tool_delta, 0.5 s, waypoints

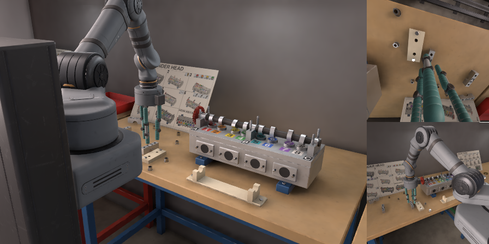R -130 480 1149, -1 100 0, -95 -1 -31, 42. Base. Camera 1359, 0 34 94, 100 0 0

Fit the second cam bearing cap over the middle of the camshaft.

R500498501 B500500500
